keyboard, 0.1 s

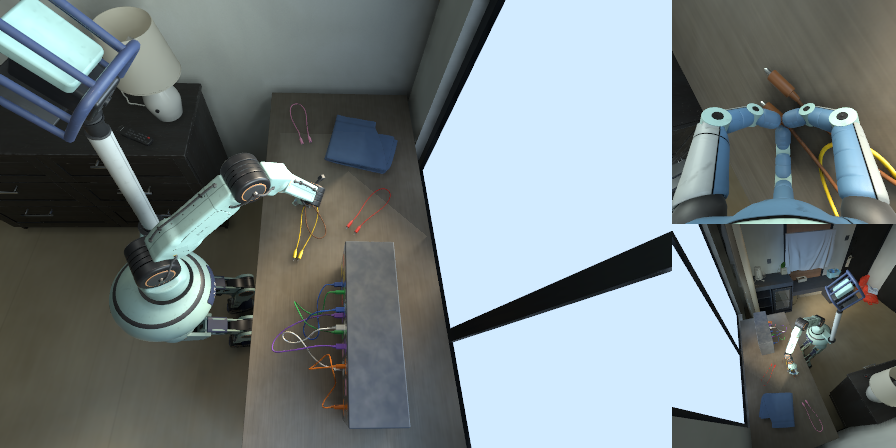R -87 1203 741, -21 83 52, 31 56 -76, 7, tips 0 -13 130, 9 2 132, -11 5 132. Base. Camera 1208, 4 89 45, 100 -5 0

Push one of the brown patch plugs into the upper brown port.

> r4 x7 middle 1 0 0
